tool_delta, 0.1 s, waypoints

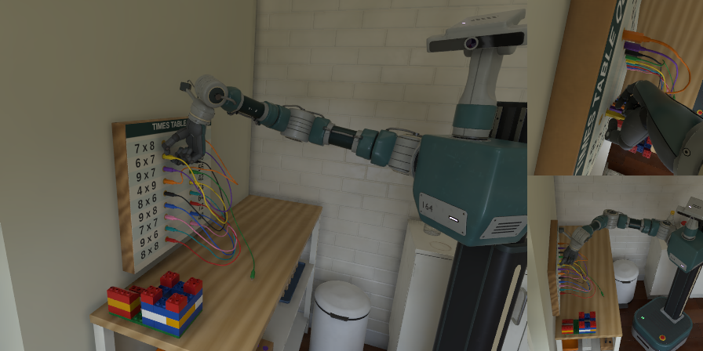R -254 186 815, -69 61 -39, 25 70 67, 11, tips 17 29 107, 17 65 108, 7 44 74, -10 40 65, -21 39 59. Base. Camera 511, 1 26 97, 100 -5 0

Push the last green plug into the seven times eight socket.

R500500484500500500501t500500500i500500500m500500500r500500500l500501499 B500500500
